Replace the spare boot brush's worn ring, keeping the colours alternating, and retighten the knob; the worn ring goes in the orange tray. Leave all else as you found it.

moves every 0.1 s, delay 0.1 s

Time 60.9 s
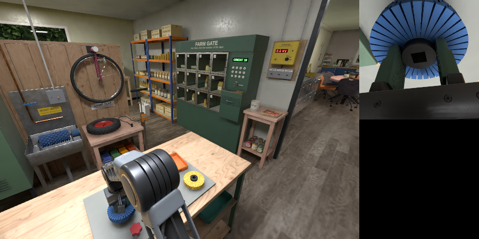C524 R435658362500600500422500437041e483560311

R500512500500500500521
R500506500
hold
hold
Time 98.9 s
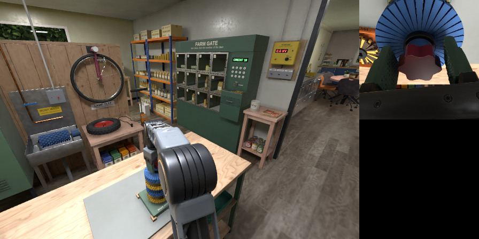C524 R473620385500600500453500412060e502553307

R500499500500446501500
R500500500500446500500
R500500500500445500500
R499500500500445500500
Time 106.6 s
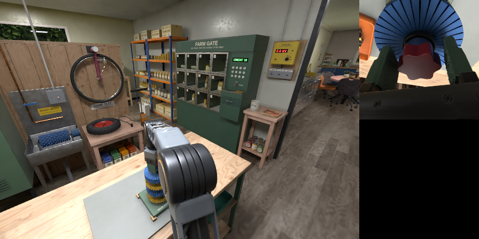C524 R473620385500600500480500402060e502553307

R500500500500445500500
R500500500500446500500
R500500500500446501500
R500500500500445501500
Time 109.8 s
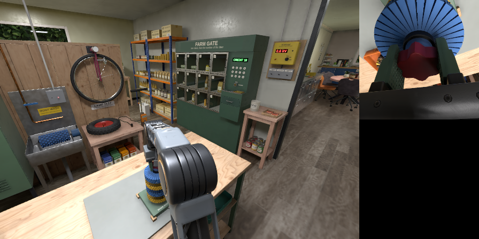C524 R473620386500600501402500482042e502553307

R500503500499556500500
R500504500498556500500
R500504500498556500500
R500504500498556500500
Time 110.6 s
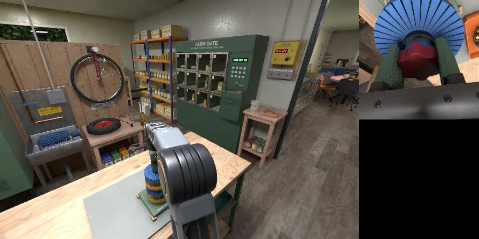C524 R473620386501600501490499599042e502553307

R500505500499556501500
R500505500499553501500
R500506500499542501500
R500506500500528501500
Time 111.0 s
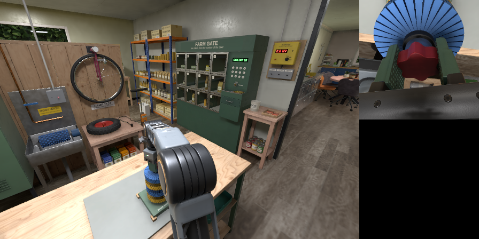C524 R473620386501600500563499578042e502553308

R500506500500514501500
R500506500500505501500
hold
hold
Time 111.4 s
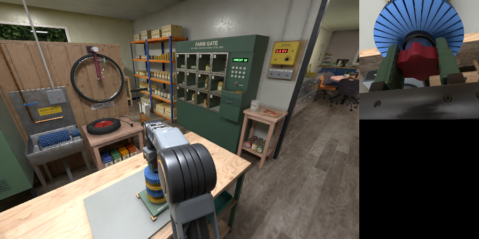C524 R473620386501600500577499564042e502553308

R500503500500499501517
R500501500
R500500500
R500500500500496501500
R500500500500480501500
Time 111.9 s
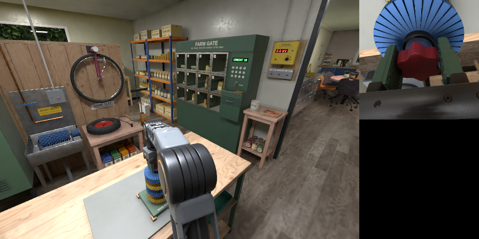C524 R473620385500600500575500566056e502553307

R500500500500463501500
R500500500500455500500
R500500500500453500500
R499500500500453500500
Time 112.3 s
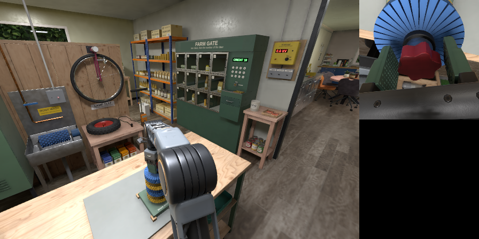C524 R473620385500600500525500597059e502553307

R500500500500453500500
R500500500500453500500
R500500500500453500500
R500500500499453500500
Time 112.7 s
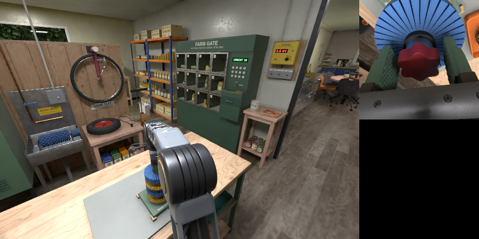C524 R473620385500600500457500590059e502553307

R500500500499453500500
R500500500500453501500
R500500500500456501471
R500500500500472500500
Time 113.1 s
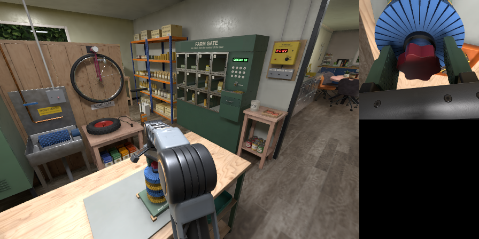C524 R473620385500600500410500543059e502553307

hold
R500500500500498500500
hold
hold
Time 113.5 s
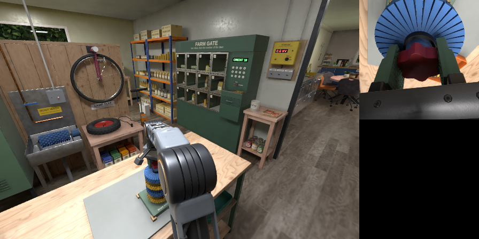C524 R473620385500600500406500534042e502553307

R500500500500503500490
R500502500500516500490
R500505500500531500500
R500505500500538500500
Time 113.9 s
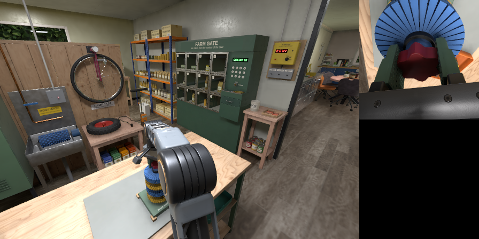C524 R473620385500600500416500554042e502553308

R500505500500537500500
R500505500500524500500
hold
hold
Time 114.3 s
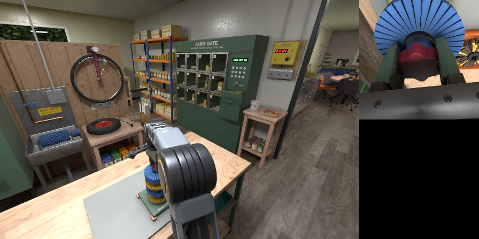C524 R473620385500600500440500580042e502553308

hold
R500505500500516500500
R500505500500532500500
R500505500500539500500
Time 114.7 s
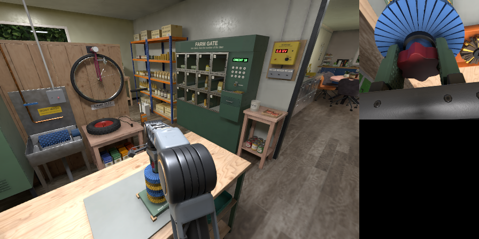C524 R473620385500600500458500591042e502553308

R500505500500537500500
R500505500500525500500
hold
hold
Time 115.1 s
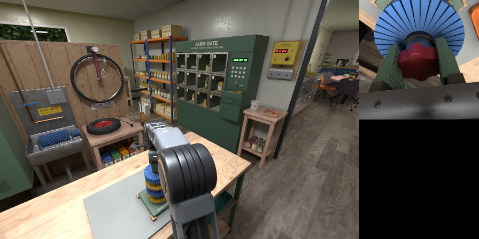C524 R473620386500600500489500599042e502553307

hold
R500503500500504500520
R500501500
R500500500
R500499500500504500540
R501492500500503499540
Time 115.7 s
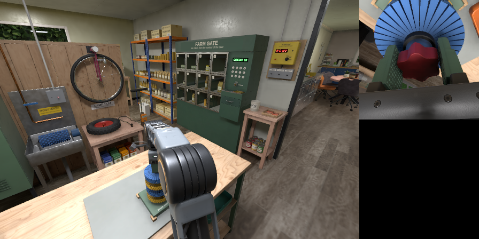C524 R473620385500600500491500600056e502553307

R501484500500501500533
R504472498
R510465497
R523467494
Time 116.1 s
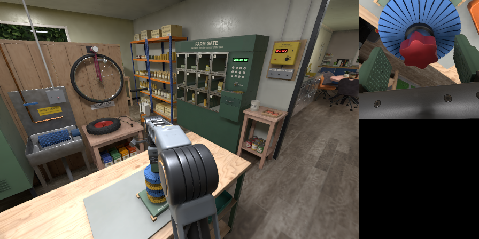C524 R474612385500600500492500600092e504551305

R535475491
R542483489
R543489488
R542494489
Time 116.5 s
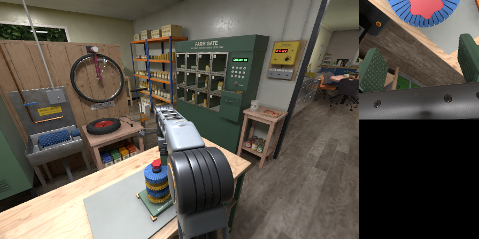C524 R489602381499600500493500600093e509548297

R538497490
R527499493
R516500496
R507500498
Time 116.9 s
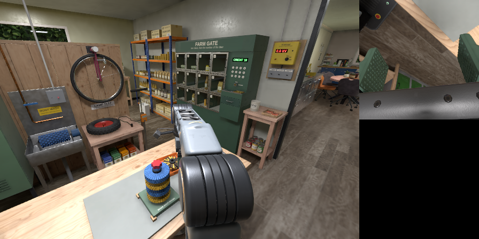C524 R503600377499600500493500600093e512547292

R503500499
hold
hold
hold
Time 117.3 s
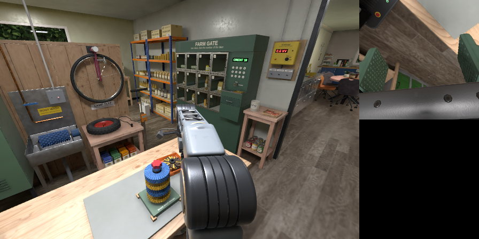C524 R505600377500600500493500600093e512547292

hold
hold
hold
hold
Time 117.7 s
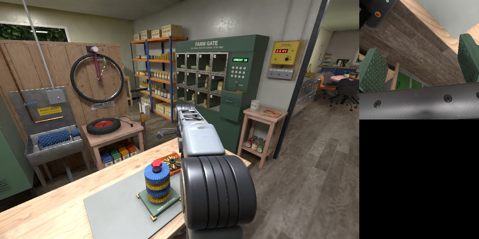C524 R505600377500600500493500600093e512547292

hold
hold
hold
hold
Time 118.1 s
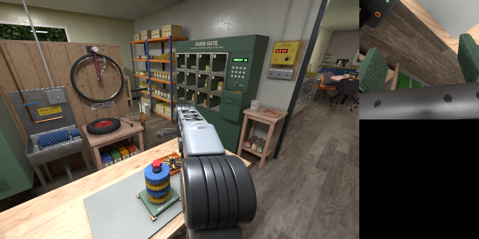C524 R505600377500600500493500600093e512547292

done
